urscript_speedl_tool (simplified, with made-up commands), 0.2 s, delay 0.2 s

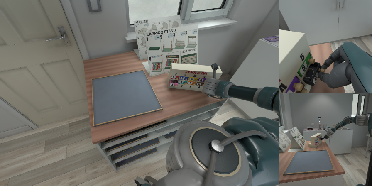R 445 534 515, 8 77 64, 99 0 -12, 0, tips 15 35 124, 16 55 125, 6 45 63, -10 42 56, -22 42 51. Base. Head -50 48. Camera 1420, 0 74 67, 100 0 0

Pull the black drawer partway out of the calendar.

speedl(in_tool([-0.002, 0.001, -0.002, 0.00, 0.00, 0.00]), a=5)
rq_move(255)
set_thumb([0.000, 0.000, 0.000])
set_index([0.000, 0.000, 0.000])
set_middle([0.000, 0.000, 0.000])
set_ring([0.000, 0.000, 0.000])
set_little([0.000, 0.000, 0.000])
set_base([0.000, 0.000, 0.00])
set_head([0.00, 0.00])
